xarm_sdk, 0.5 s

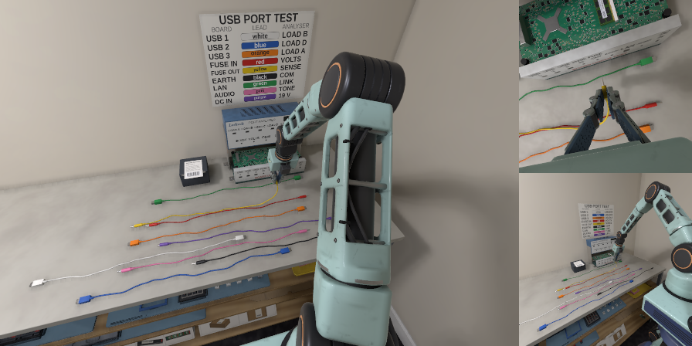R 628 -113 925, 31 0 -95, -3 -100 -1, 9. Base. Camera 1 115 1555, 72 -18 -67, -24 -97 0
arm.set_servo_cartesian([628.1, -112.8, 924.8, -179.7, -18.3, -1.8])
arm.set_gripper_position(58)
base.move(0.0, 0.0, 0.0)

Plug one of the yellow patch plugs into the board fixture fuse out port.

arm.set_servo_cartesian([647.1, -113.5, 907.6, -179.8, -18.4, 0.1])
arm.set_gripper_position(0)
base.move(-0.1, 0.1, 0.0)
